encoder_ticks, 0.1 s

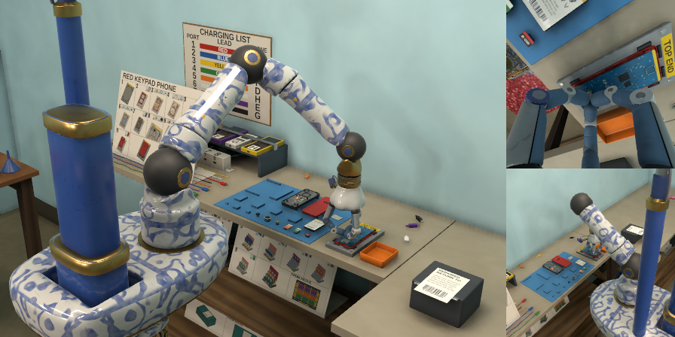R joints -5 49 -50 105 49 49 -11, 457 -243 29, 0 -1 -100, 52 -85 1, 3, tips 0 -10 131, 8 5 130, -8 4 131. Torso joints 511. Base. Camera -786 -1014 838, 69 61 -39, 66 -75 0
1994,2603,1482,3246,2605,2611,1924,3,0,-10,131,8,5,130,-8,4,131,511,0,0,2048

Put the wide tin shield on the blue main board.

1951,2613,1485,3209,2592,2631,1931,29,0,-22,133,20,12,132,-19,11,133,512,0,0,2048
